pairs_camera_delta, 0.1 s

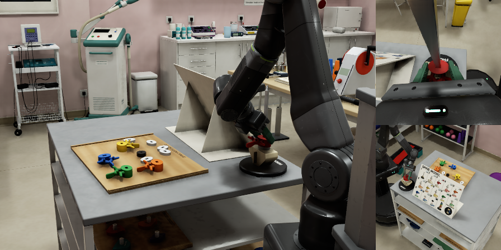R 236 38 1343, 56 59 58, 56 23 -79, 50. Base. Camera 528, 0 -96 -29

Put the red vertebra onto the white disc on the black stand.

position x=-1 y=+1 z=+0 rotation rx=+0.0 ry=-0.1 rz=+0.2 grip=+11 | base forward=+0 left=+0 turn_left=+0.0
